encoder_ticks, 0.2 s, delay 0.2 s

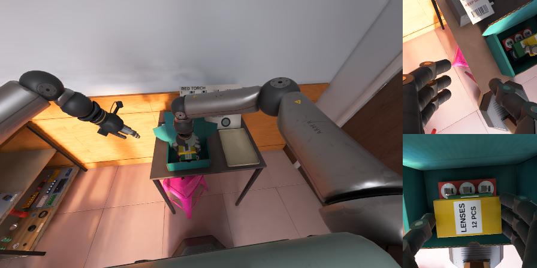R joints 95 7 -107 86 -71 -8 -102, 578 15 917, 25 0 -97, 2 -100 0, 87, tips 0 -55 145, 23 46 147, 0 49 147, -23 49 146. L joints 80 58 -67 102 -81 -2 -168, 595 265 1036, 29 -29 -91, -51 -85 10, 50, tips 0 35 145, 23 -33 147, 0 -33 147, -23 -33 147. Torso joints 761. Base. Camera 135 -8 1488, 68 -8 -73, -12 -99 0
3127,2123,830,3025,1239,1951,890,87,0,-55,145,23,46,147,0,49,147,-23,49,146,2955,2705,1285,3203,1130,2026,140,50,0,35,145,23,-33,147,0,-33,147,-23,-33,147,761,0,0,2048

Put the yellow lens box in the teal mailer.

3090,2120,806,3006,1273,1924,874,83,0,-53,145,23,47,147,0,47,147,-23,48,146,2955,2705,1285,3203,1130,2026,140,50,0,35,145,23,-33,147,0,-33,147,-23,-33,147,761,0,0,2048
